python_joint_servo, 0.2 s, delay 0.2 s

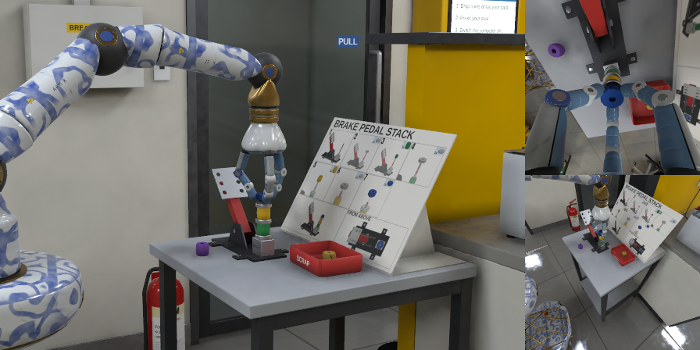R joints -40 50 -43 64 33 77 33, 608 190 973, 0 1 -100, 85 -52 0, 25, tips 0 -21 146, 18 10 146, -17 10 146. Torso joints 511. Camera 172 -1291 1271, 28 95 -16, 96 -28 0
arm.servo_j([-0.702, 0.871, -0.743, 1.118, 0.572, 1.343, 0.578])
arm.gripper.move(0.025)
arm.move_thumb(0.000, -0.021, 0.146)
arm.move_index(0.018, 0.010, 0.146)
arm.move_middle(-0.017, 0.010, 0.146)
torso.move(0.511)

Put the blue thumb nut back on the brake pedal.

arm.servo_j([-0.764, 0.935, -0.917, 1.108, 0.721, 1.400, 1.468])
arm.gripper.move(0.010)
arm.move_thumb(0.000, 0.001, 0.134)
arm.move_index(-0.009, -0.006, 0.128)
arm.move_middle(0.008, -0.006, 0.129)
